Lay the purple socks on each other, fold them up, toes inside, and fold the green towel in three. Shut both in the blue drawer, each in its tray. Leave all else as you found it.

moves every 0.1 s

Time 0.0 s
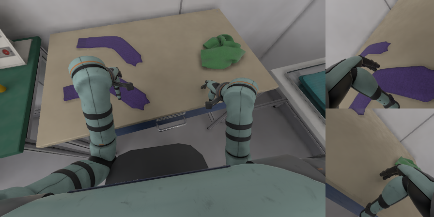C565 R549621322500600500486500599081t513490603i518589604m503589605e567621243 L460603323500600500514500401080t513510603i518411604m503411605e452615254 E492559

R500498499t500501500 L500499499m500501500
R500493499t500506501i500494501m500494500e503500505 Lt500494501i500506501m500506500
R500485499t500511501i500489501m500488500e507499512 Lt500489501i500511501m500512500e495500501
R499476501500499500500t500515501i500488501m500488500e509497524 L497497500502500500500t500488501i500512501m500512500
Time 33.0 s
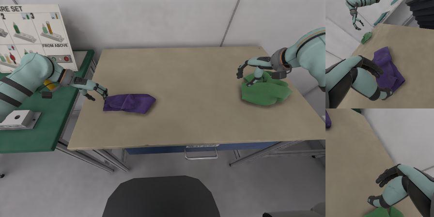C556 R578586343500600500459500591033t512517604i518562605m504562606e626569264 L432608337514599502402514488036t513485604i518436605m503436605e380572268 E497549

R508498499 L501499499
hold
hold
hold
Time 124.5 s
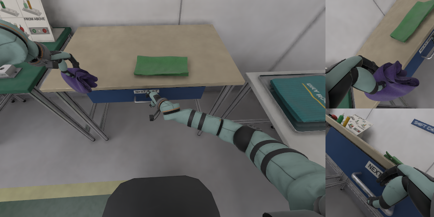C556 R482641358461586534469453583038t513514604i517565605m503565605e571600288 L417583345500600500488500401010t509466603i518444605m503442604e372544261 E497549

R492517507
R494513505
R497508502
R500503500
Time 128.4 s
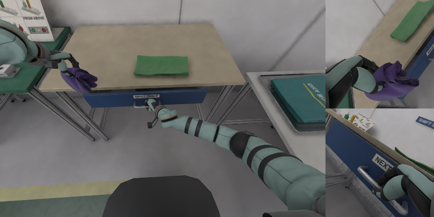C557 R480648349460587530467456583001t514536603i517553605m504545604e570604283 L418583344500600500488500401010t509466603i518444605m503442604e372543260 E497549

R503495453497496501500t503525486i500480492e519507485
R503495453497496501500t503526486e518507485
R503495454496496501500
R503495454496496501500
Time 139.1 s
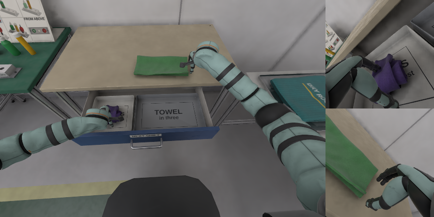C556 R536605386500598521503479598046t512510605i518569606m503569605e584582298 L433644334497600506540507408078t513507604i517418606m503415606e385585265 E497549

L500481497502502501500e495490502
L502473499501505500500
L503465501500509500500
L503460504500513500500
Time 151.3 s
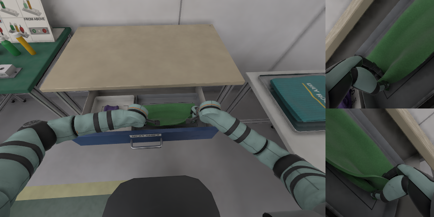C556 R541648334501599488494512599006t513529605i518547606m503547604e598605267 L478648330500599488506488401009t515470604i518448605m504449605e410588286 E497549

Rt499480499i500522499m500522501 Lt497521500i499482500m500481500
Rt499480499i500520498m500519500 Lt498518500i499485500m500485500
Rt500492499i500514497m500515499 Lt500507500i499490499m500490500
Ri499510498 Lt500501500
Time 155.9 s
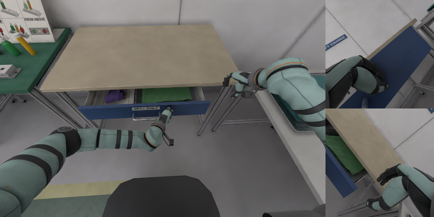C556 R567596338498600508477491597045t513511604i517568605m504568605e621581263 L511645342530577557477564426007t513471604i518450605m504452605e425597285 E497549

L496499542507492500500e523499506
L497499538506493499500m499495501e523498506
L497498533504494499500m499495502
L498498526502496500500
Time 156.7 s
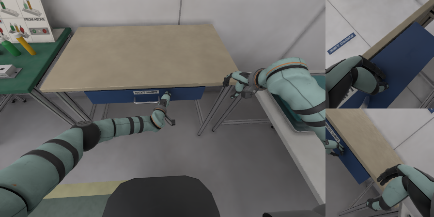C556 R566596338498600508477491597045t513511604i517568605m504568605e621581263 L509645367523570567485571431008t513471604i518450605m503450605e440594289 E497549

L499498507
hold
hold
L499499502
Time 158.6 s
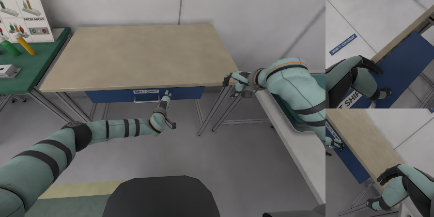C556 R566596338498600508477491597045t513511604i517568605m504568605e621581262 L509640359522571567485570430043t513485604i518436605m503423605e431594288 E497549

L487470471491499504500m500512501e471492500
L482467476487498505500m500509500e472487502
L480466479486498506500e475485503
L480467481487498506500e479485504
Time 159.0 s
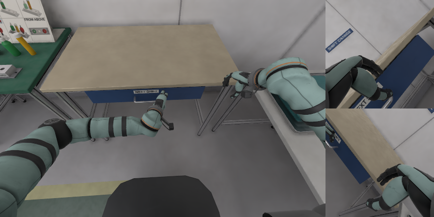C556 R566596338498600508477491597045t513511604i517568605m504568605e621581263 L502626346515583553483555418040t513487604i518434605m503434605e419590288 E497549

L483472483488498505500e485487503
L488480487491499504500e490491502
L493487491495500503500e495494502
L496494495
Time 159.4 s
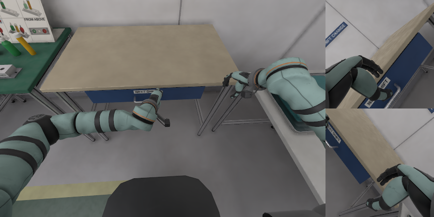C556 R566596338498600508477491597045t513511604i517568605m504568605e621581263 L496617341509590542481543412040t513487604i518434605m503434605e414585289 E497549

hold
hold
hold
hold
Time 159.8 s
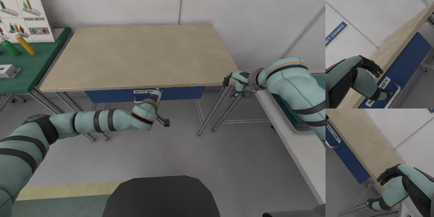C556 R566596338498600508477491597045t513511604i517568605m504568605e621581263 L496617340508590542481543412040t513487604i518434605m503434605e414585289 E497549

hold
hold
hold
hold
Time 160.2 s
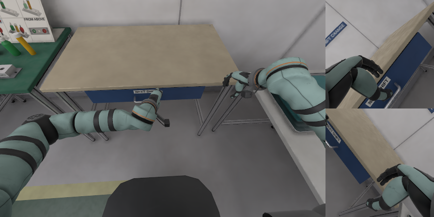C556 R566596338498600508477491597045t513511604i517568605m504568605e621581263 L496617340508590542481543412040t513487604i518434605m503434605e414585289 E497549

done
